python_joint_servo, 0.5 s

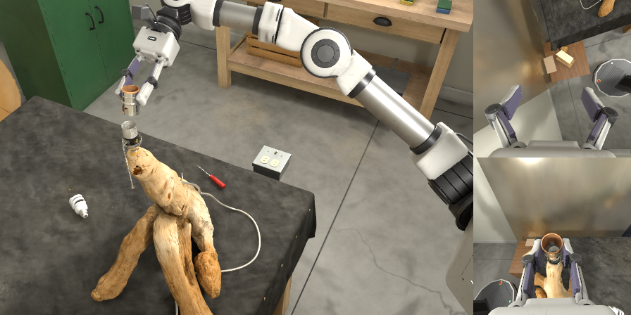R joints 139 39 34 35 -83 -79, 673 -517 727, 61 67 -42, 74 -67 0, 32. L joints 167 4 87 9 -58 110, 586 236 695, 39 -19 -90, -85 -45 -27, 96. Torso joints 845. Camera 710 244 1282, -21 -68 -70, -95 31 -1
right.servo_j([2.432, 0.688, 0.595, 0.615, -1.455, -1.387])
right.gripper.move(0.032)
left.servo_j([2.918, 0.075, 1.513, 0.160, -1.009, 1.922])
left.gripper.move(0.096)
torso.move(0.845)

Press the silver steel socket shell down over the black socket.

right.servo_j([2.444, 0.685, 0.662, 0.621, -1.402, -1.425])
right.gripper.move(0.000)
left.servo_j([2.918, 0.076, 1.513, 0.160, -1.009, 1.922])
